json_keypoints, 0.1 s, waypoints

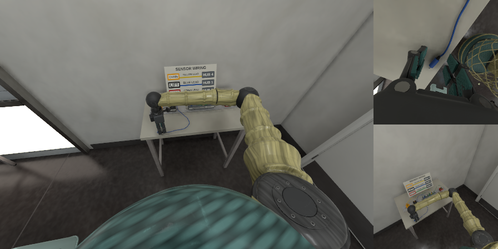R 683 -112 40, -1 0 -100, -100 7 0, 49. Base. Camera 122 -35 669, 61 -29 -74, -43 -90 0
{"arm": {"points": [683.8, -112.2, 159.9, 717.7, -114.9, 39.7, 648.6, -109.9, 40.0]}, "base": [0.0, 0.0, 0.000]}

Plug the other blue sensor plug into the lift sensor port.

{"arm": {"points": [681.8, -111.0, 141.5, 717.3, -114.5, 21.8, 648.1, -109.5, 21.3]}}
